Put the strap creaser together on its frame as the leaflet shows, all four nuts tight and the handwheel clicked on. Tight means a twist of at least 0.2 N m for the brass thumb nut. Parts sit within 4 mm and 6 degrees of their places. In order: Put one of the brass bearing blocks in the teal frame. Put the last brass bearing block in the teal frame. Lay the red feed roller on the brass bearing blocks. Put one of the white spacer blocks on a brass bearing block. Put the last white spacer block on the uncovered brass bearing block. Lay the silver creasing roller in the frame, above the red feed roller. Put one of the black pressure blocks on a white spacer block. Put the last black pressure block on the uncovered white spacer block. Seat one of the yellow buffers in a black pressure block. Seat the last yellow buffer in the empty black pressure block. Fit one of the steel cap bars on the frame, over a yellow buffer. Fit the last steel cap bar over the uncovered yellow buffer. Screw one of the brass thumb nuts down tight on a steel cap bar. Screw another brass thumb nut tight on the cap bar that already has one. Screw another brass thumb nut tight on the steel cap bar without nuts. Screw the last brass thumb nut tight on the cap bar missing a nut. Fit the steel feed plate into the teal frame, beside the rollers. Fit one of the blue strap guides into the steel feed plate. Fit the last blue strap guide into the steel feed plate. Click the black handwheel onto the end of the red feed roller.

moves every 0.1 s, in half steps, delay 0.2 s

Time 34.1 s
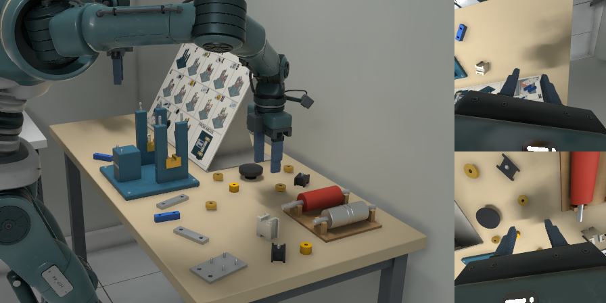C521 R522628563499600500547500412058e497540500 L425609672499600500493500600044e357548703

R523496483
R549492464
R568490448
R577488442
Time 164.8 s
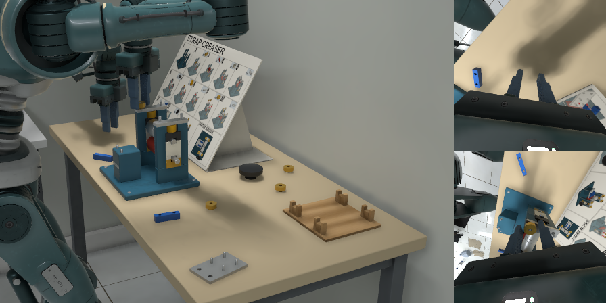C521 R449606598501600499527501596032e499544543 L422636648500600500538500592030e377557703

R500500500500382500500
R500500500498384500500
R500500500498382500500
R500500502500382502500
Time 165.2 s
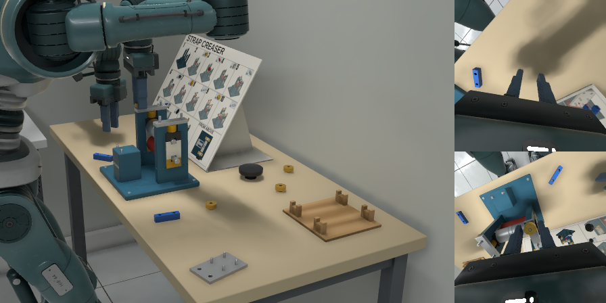C521 R449606598501600499453501588032e499544543 L422636648500600500538500592030e377557703

R500500500500384502500
R500500500500382500500
R500500500500398500481
R500500500500474500500
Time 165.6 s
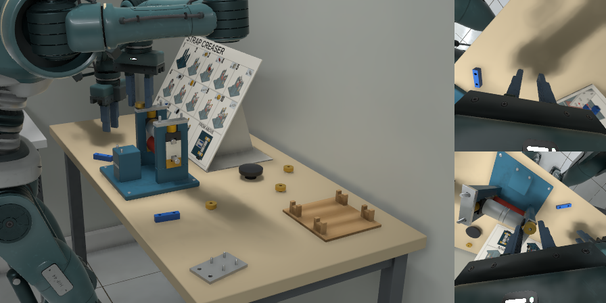C521 R449606598500600499402500522032e499545543 L422636648500600500538500592030e377557703

R500500500500560498500e499494504
R500500498500604498500
R500500498500612500500
R500500498500612500500e500494498
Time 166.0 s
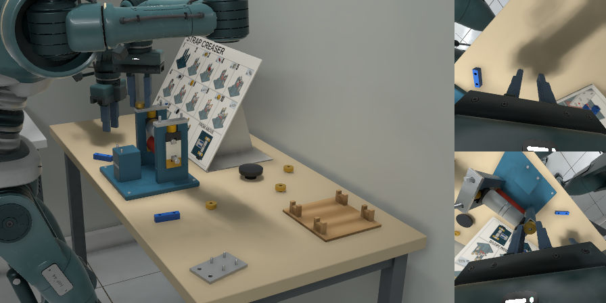C521 R449606598501600499405501531024e499545543 L422636648500600500538500592030e377557703

R500500500500610500500
R498500500500610500500
R498500500500612500500
R498500500500612498500
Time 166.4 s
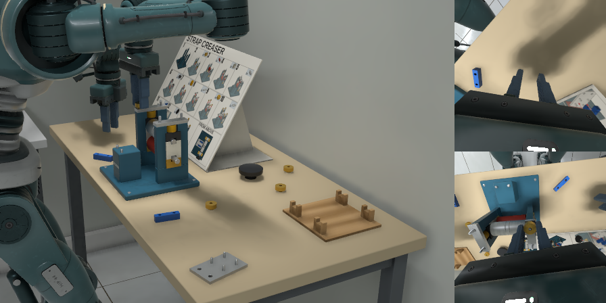C521 R449606598500600499458501591024e499544543 L422636648500600500538500592030e377557703

R498500500500612498500
R498500500500612500500
R498500500500610500500e498492502
R498500502500612500500
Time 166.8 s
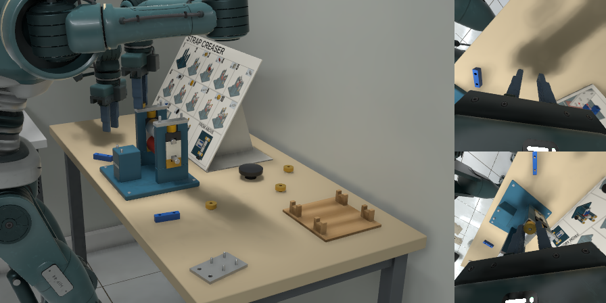C521 R449606598500600499538501593024e499544543 L422636648500600500538500592030e377557703

R498500502502610500500
R498500502502590498500
R498500502500568498500
R498500502502558500500
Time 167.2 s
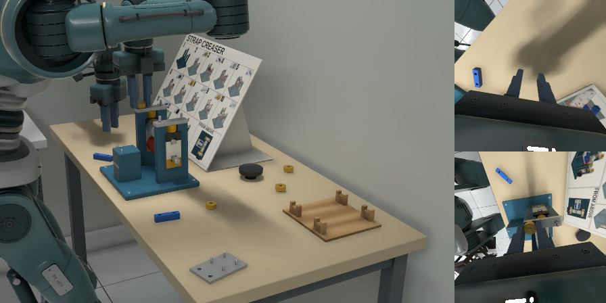C521 R449606598500600498591500541024e499543543 L422636648500600500538500592030e377557703

R498500502502558500500
R498500502502558500500
R500500502500556500500
R500500502500542500500
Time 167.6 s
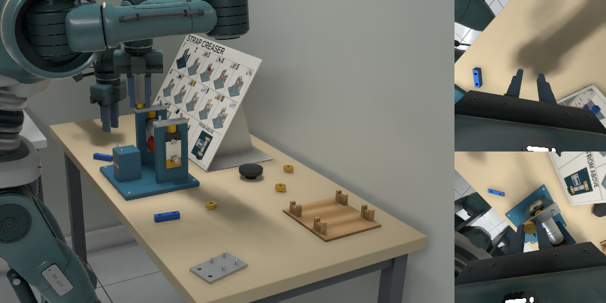C521 R449606598500600499600500500024e499543543 L422636648500600500538500592030e377557703

R500500500500528500500
R500500500500520498500e499494504
R500500500500518500500
R500500500500518500500
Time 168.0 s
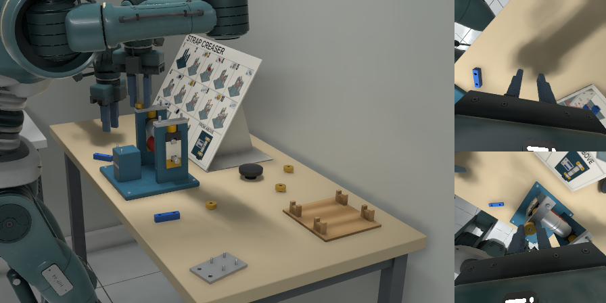C521 R449606598500600499597500477022e499544543 L422636648500600500538500592030e377557703

R500500500500520500500
R500500500500522500500
R500500500500522500500
R500500500500520500500
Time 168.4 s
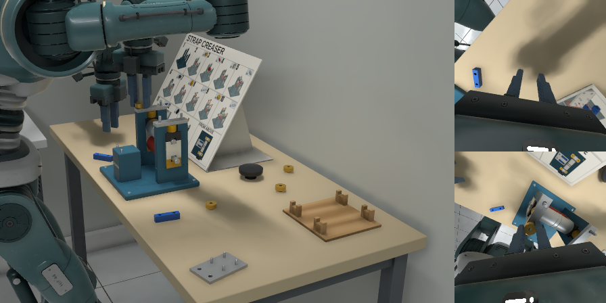C521 R449606598500600499593499463022e499543543 L422636648500600500538500592030e377557703

R500500500500494500500
hold
hold
hold
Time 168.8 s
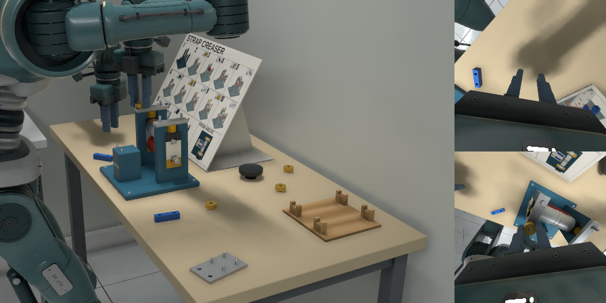C521 R449606598500600499592499461022e499543543 L422636648500600500538500592030e377557703

hold
R500500500500498500515
R500500500500498500511
hold
hold
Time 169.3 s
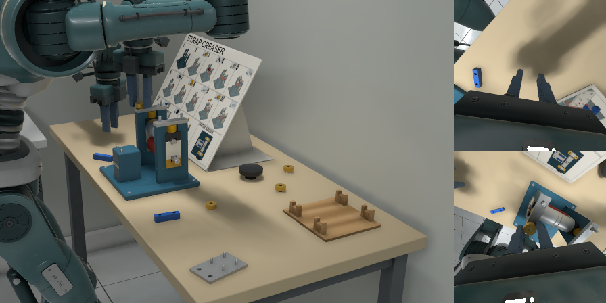C521 R449606598500600499593499462033e499543543 L422636648500600500538500592030e377557703

R502488500500498500500
R506462501500496500500
R520436500500492500500
R547424500500482500504
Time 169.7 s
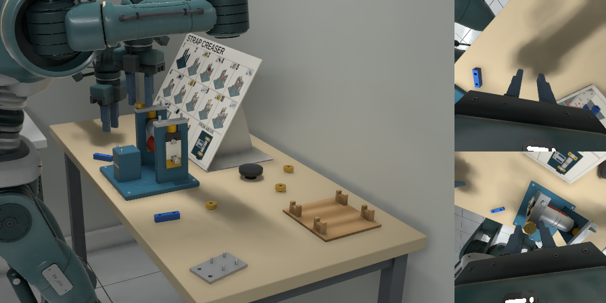C521 R450602598500600499593499464033e499541542 L422636648500600500538500592030e377557703

R572430500500472500500
R592448500500468500500
R604470499500468500500
R610490498500468500500
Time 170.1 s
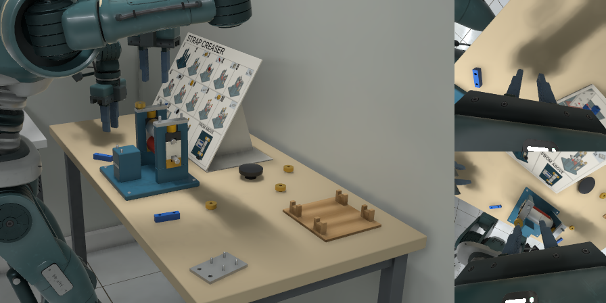C521 R461589599500600499598500478037e500536536 L422636648500600500538500592030e377557703

R610502498500468498500
R610510498500470498500
R611514500500470498505
R611518500500470500500
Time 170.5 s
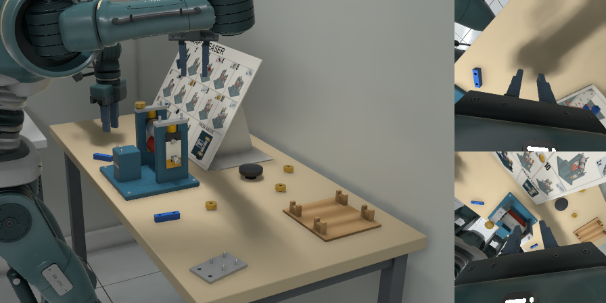C521 R487587599500600499600500503037e501539525 L422636648500600500538500592030e377557703

R611520500500470500500
R608524498500470498500
R606530499500472498500
R601536502500472498500
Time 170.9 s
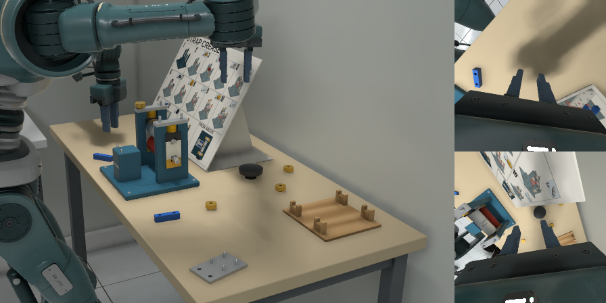C521 R510591599499600499597501525042e501543524 L422636648500600500538500592030e377557703

R593542502502474498500
R576546501502480498500
R560550501500484500500
R546554502500486498500
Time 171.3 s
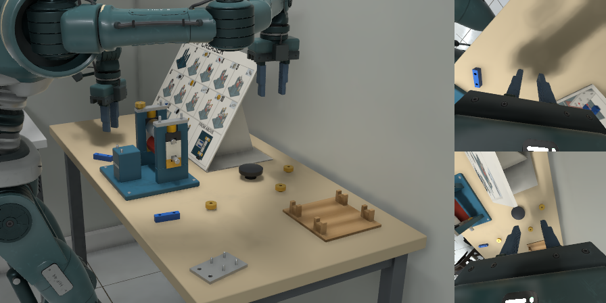C521 R530600599500600499591501541042e501547529 L422636648500600500538500592030e377557703

R533560503502490498500
R523566501502494498500
R512570499500496500500
R504572501
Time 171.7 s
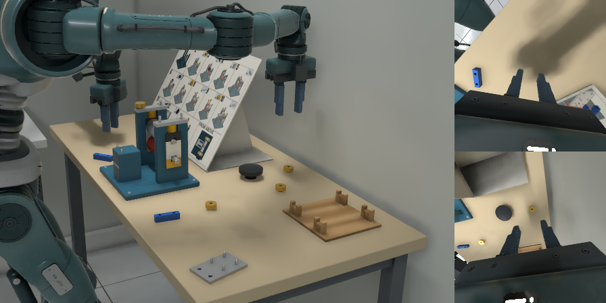C521 R537610599500600500588500548042e501551533 L422636648500600500538500592030e377557703

R502570502
R500570500
R500564498
R500552500
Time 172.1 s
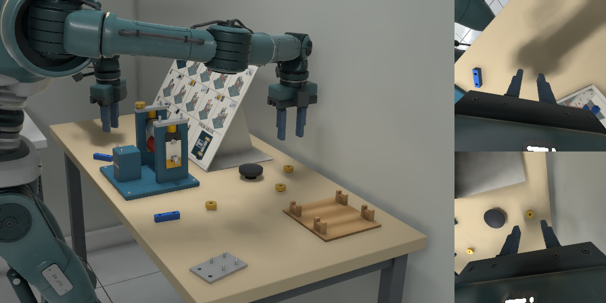C521 R538627599500600499587501549042e500560536 L422636648500600500538500592030e377557703

R500536502
R500520500
R500508500
hold
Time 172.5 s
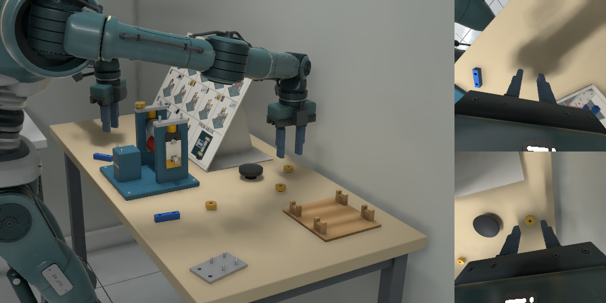C521 R538636599500600500587501549042e499564537 L422636648500600500538500592030e377557703

hold
hold
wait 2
R500518498500502500500
R498536498502504500500
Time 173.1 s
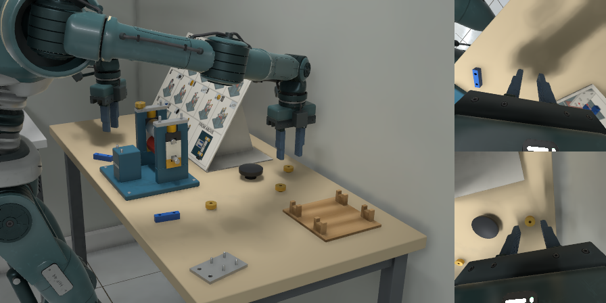C521 R538636599500600500587500549042e499564537 L422636648500600500538500592030e377557703

R498544498
R500536500500500500473
R500522500
hold
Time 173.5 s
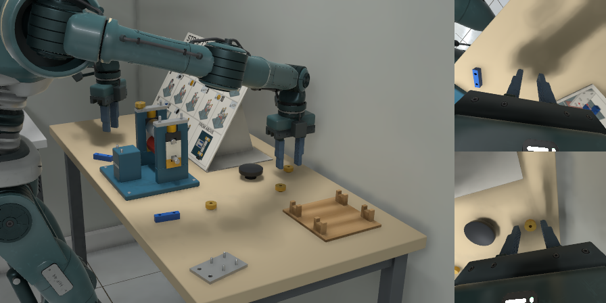C521 R538644599500600500588500548036e498568539 L422636648500600500538500592030e377557703

R500500500
hold
hold
R500496500
R500476500500500500490
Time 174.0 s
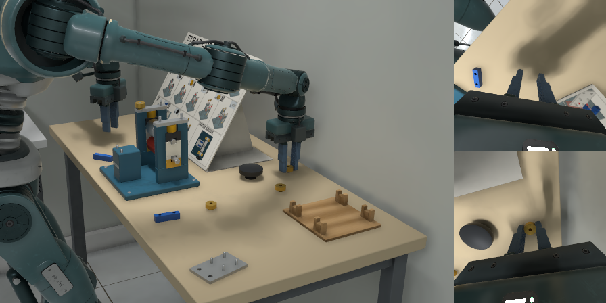C521 R538645599500600500588500548022e497569539 L422636648500600500538500592030e377557703

R500452500
R500428502
R500414500
R500408500e511446485
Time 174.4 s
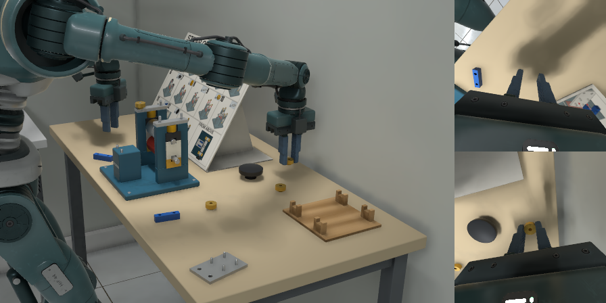C521 R538636599500600500588500548022e499564537 L422636648500600500538500592030e377557703

R500408500e508450488
R500410500e504456489
R498410500
R492410502500494500500
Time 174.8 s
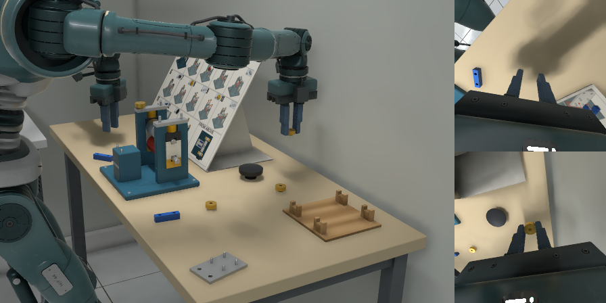C521 R538616599500600500588500548022e501554534 L422636648500600500538500592030e377556703

R484412502500488500500
R468414503500476500500
R450420505500462502500
R432432507500448500500
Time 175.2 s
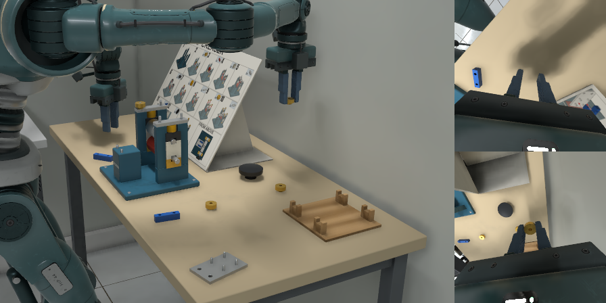C521 R534597599500600500583500556022e501545531 L422636648500600500538500592030e377556703

R418446508500438500500
R412466507498434500500
R410480508498432502500
R408492510498432502500
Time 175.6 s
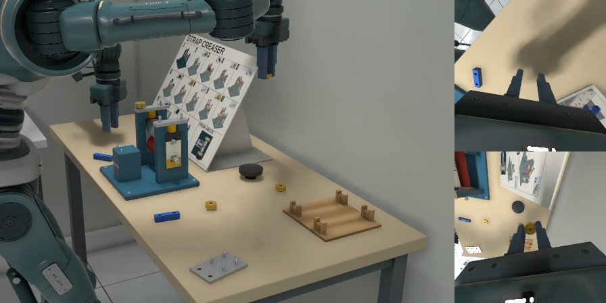C521 R518585600501600500552499586022e501540527 L422636648500600500538500592030e377556703

R410498510500430500500
R410504510500430500500
R410512508500432502500
R412520509498434502500e500504516
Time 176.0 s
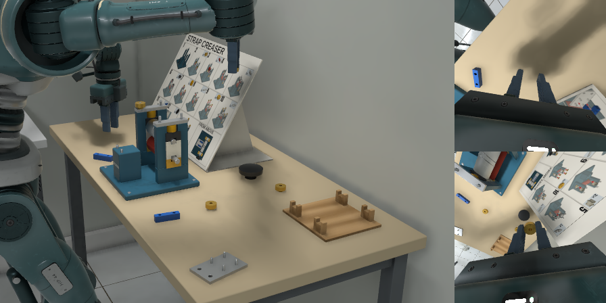C521 R498585602501600500503500600022e501540527 L422636648500600500538500592030e377556703

R414526509498432500500
R414530509500430500500
R414534509500432502500
R415536507500432502500
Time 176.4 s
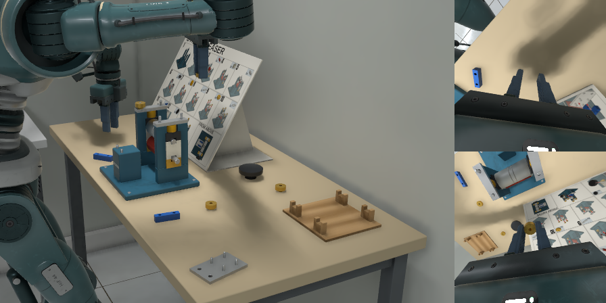C521 R480590603501600500454501589022e501542531 L422636648500600500538500592030e377557703

R418536508500434500500
R436534506500448500500
R458532503500466500500
R480522502500482500500
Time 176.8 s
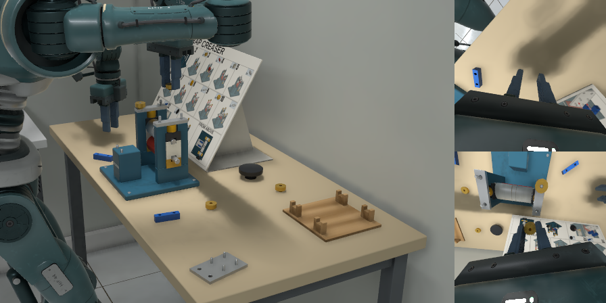C521 R463597605501600500419501559022e500546539 L422636648500600500538500592030e377557703

R490512502
hold
hold
hold
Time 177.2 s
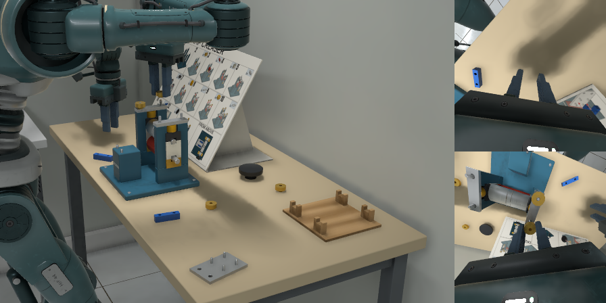C521 R460601605501600500415501552022e500548541 L422636648500600500538500592030e377557703

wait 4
R500502498
R499504496500500502500
R499508496
R500510498
R500510500
